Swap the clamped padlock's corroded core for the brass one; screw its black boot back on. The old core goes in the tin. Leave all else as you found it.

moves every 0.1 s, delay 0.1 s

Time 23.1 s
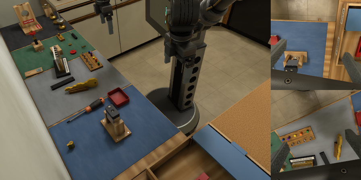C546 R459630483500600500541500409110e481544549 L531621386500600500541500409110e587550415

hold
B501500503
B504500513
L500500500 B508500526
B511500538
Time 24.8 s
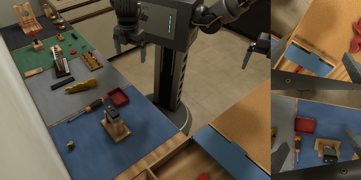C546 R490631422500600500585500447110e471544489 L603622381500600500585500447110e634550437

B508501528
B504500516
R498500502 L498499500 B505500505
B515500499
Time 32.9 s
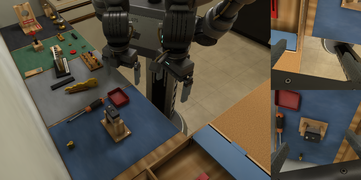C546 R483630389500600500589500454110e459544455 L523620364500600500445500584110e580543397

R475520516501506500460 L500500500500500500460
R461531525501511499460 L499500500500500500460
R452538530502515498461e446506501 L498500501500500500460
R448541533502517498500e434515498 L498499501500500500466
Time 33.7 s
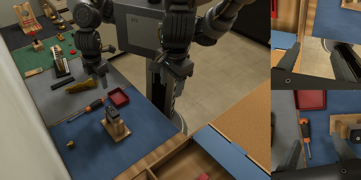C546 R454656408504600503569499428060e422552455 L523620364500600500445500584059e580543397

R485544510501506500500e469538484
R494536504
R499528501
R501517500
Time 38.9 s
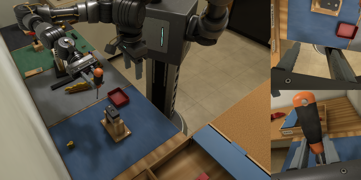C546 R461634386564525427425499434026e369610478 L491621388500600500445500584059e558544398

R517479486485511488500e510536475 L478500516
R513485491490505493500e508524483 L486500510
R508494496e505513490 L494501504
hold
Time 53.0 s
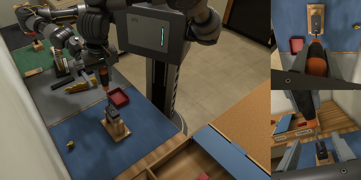C546 R460639392553526419416500445059e368613480 L467628384500600499412499452029e531554399

L500503501501437500500e499501499
L499503501501437500500e499501499
L499503501501438500500e499502499
L499503501501438500500e498503498
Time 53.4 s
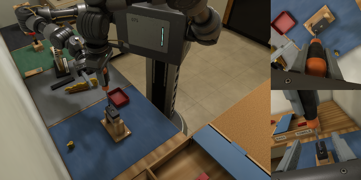C546 R460639392553526419416500445059e368613480 L467628384500600499482499402029e530554399

L499503501501437500500e499503498
L499503500501437500500e498504496
L499503500501450500500e499503497
L499503500501474500500
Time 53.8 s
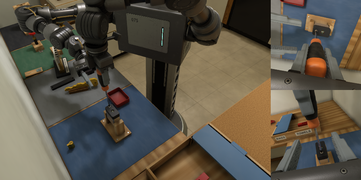C546 R460639392553525419416500445059e368613480 L466628384500600499563499423029e530555399

hold
hold
L500498500
L500494500501503500500
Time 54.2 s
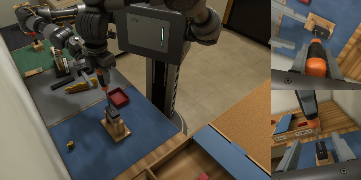C546 R460639392553526419416500445059e368613480 L466628384500600499573499431029e529555399

L500494500501524500500
L501497501500547500500e504489511
L502499501499559501500
L502499500500561501500
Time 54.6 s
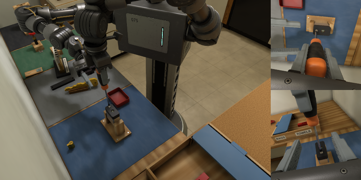C546 R460639392553526419416500445059e368613480 L466626384500600500536500407029e530552402

L501500499500562500500
L500500499500561500500e501490516
L500500500499562500500
L501499500499562500500e501495508
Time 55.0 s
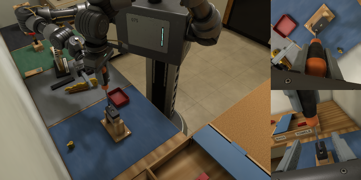C546 R460639392553526419416500445059e368613480 L467626383500600500451500413029e531548406

L501499500500561500500e500499501
L500500498500561500500e500500499
L500501498500562500500e500500501
L500500499500562500500e500501500
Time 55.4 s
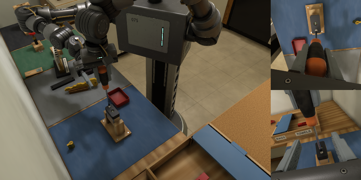C546 R460639392553526419416500445059e368613480 L467626383500600500404500472029e532547409

L500499500500562500500e500501500
L499499500500561500500e499501499
L499500500500562500500e499500500
L499501500500562500500e500500501
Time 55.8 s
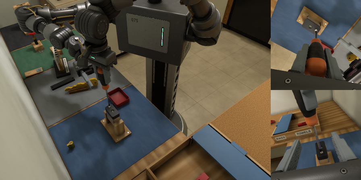C546 R460639392553526419416500445059e368613480 L466626383500600500425500566029e531547409

L500500500500562500500e500500500
L500500500500562500500e500500500
L499499501500562500500e500500500
L500500501500562500500e500500501
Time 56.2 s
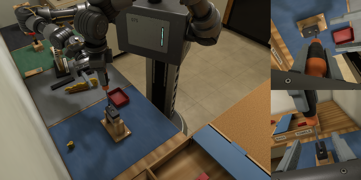C546 R460639392553526419416500445059e368613480 L466626383500600500504500600029e531547409

L500500501500562500500e501500500
L500501501500557500500
L500503500500538500500e500500500
L500506500500511500500
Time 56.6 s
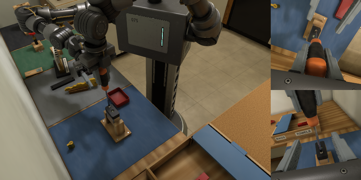C546 R460639392553526419416500445059e368613480 L466627383500600500571500570029e531547409

L500505500500478500500
L500503499500453500500
L500503499500440501500
L501503499501437501500
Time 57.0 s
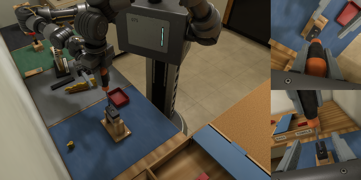C546 R460639392553525419416500445059e368613480 L466628383501600499547500588029e530549407

L501503499501437501500
L501503499501437501500
L501503500501437500500e500510488
L501503500501437500500
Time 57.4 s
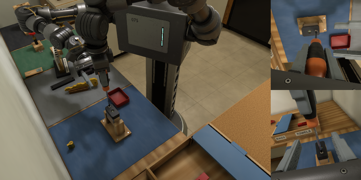C546 R460639392553526419416500445059e368613480 L466628383500600500461500592029e530553401

L501503501500437500500e500505493
L501503501500437500500e501502497
L501503501501437500500e501501499
L500503500501437500500e500501499
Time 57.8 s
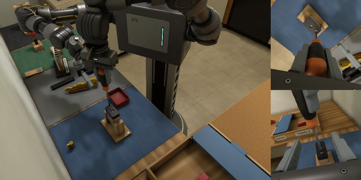C546 R460639392553526419416500445059e368613480 L467627383500600499404500528029e530554399

L500503501501437500500e500500499
L500503501501437500500e499502498
L500503501500437500500e500502498
L499503501501437500500e499501499
